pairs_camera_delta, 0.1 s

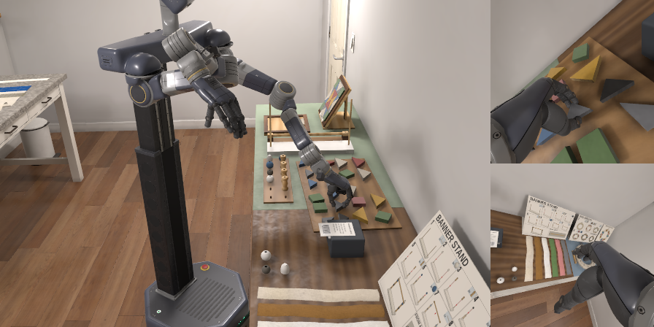R -53 -95 1223, 7 90 44, 79 22 -57, 96, tips 15 -12 123, 21 106 124, 4 106 125, -13 107 122, -28 104 102. L 362 155 1813, 4 89 46, -100 2 4, 23, tips 15 -28 124, 24 -67 125, 6 -67 125, -10 -40 63, -21 -39 57. Base. Camera 1009, -4 -89 -46

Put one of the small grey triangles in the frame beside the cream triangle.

R: position x=+0 y=+0 z=+0 thumb thumb_x=+0 thumb_y=+0 thumb_z=+0 | L: grip=-15 thumb thumb_x=+1 thumb_y=-10 thumb_z=-3 index index_x=-1 index_y=+7 index_z=-2 middle middle_x=+0 middle_y=+6 middle_z=-2 ring ring_x=+0 ring_y=+0 ring_z=-2 little little_x=+1 little_y=-1 little_z=-3 | base forward=+0 left=+0 turn_left=+0.0
